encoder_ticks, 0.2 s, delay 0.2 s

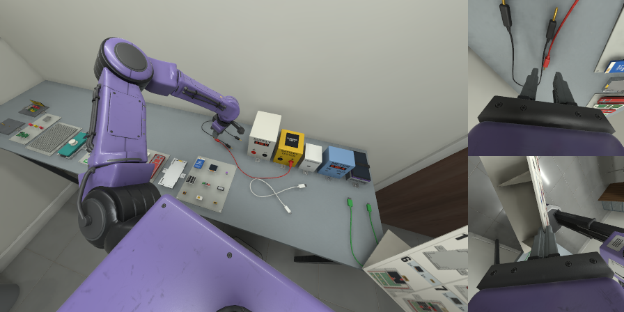R joints 152 58 5 62 7 -147 -31, 376 -594 283, -47 17 -87, -81 30 50, 2. L joints 126 39 22 98 -65 -70 149, 516 388 67, 3 37 -93, -100 10 0, 32. Torso joints 798. Base. Head 32 56. Camera 111 38 652, 47 30 -83, 53 -85 0
3783,2703,2104,2757,2126,371,1694,2,3476,2492,2299,3166,1311,1251,3738,32,798,0,0,2048,2414,2686

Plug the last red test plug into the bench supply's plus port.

3780,2700,2102,2755,2134,367,1695,0,3468,2490,2299,3163,1303,1259,3741,32,799,0,0,2048,2413,2686
